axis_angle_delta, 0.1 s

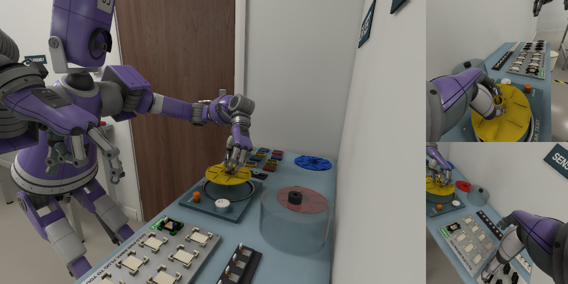R 447 -230 1033, -1 0 -100, 94 35 0, 96, tips 15 -12 123, 24 105 124, 6 106 125, -10 40 67. L 521 176 891, -26 -29 -92, -71 70 -3, 22, tips 16 -27 124, 24 -64 125, 6 -65 125, -10 -43 56. Base. Camera 798 -422 1193, -46 83 -31, 88 48 -2

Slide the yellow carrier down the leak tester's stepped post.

right thumb: 0.0 0.0 0.0; index: -0.1 0.0 0.0; middle: 0.0 0.0 0.0; ring: 0.0 0.0 0.0
left position: 0.0 0.0 -3.8; rotation: 0.29 -0.88 0.38 0.1; gripper: 0.7; thumb: 0.1 -1.5 -0.4; index: -0.2 0.9 -0.3; middle: 0.1 0.8 -0.3; ring: 0.0 0.0 0.0
base: 0.0 0.0 0.0
